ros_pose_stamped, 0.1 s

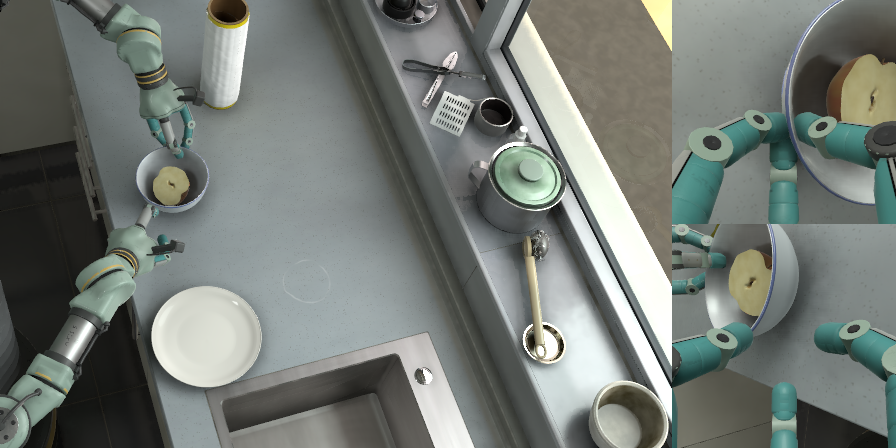R 362 350 84, -14 80 -58, 10 -57 -82, 45, tips 0 -31 147, 26 15 147, -26 15 147. L 311 545 55, 51 -22 -83, 42 -78 47, 0, tips 0 14 144, 6 1 145, -3 -2 145. Camera 827 -434 1738, -9 51 -86, 89 43 16
right_pose: {position: {x: 0.3622, y: 0.3497, z: 0.0843}, orientation: {x: -0.885, y: -0.076, z: 0.041, w: 0.458}}
right_gripper: {position: 0.0451}
right_thumb: {thumb_x: 0.0000, thumb_y: -0.0309, thumb_z: 0.1469}
right_index: {index_x: 0.0263, index_y: 0.0152, index_z: 0.1467}
right_middle: {middle_x: -0.0262, middle_y: 0.0154, middle_z: 0.1467}
left_pose: {position: {x: 0.3114, y: 0.5451, z: 0.0552}, orientation: {x: 0.916, y: 0.276, z: 0.222, w: 0.190}}
left_gripper: {position: 0.0002}
left_thumb: {thumb_x: 0.0000, thumb_y: 0.0144, thumb_z: 0.1437}
left_index: {index_x: 0.0062, index_y: 0.0010, index_z: 0.1454}
left_middle: {middle_x: -0.0030, middle_y: -0.0021, middle_z: 0.1450}

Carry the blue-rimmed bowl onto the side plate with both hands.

right_pose: {position: {x: 0.3622, y: 0.3495, z: 0.0843}, orientation: {x: -0.885, y: -0.076, z: 0.041, w: 0.458}}
right_gripper: {position: 0.0453}
right_thumb: {thumb_x: 0.0000, thumb_y: -0.0305, thumb_z: 0.1472}
right_index: {index_x: 0.0264, index_y: 0.0157, index_z: 0.1468}
right_middle: {middle_x: -0.0265, middle_y: 0.0157, middle_z: 0.1468}
left_pose: {position: {x: 0.3204, y: 0.5312, z: 0.0554}, orientation: {x: 0.934, y: 0.206, z: 0.207, w: 0.206}}
left_gripper: {position: 0.0252}
left_thumb: {thumb_x: 0.0000, thumb_y: -0.0049, thumb_z: 0.1319}
left_index: {index_x: -0.0245, index_y: 0.0143, index_z: 0.1183}
left_middle: {middle_x: 0.0250, middle_y: 0.0147, middle_z: 0.1181}
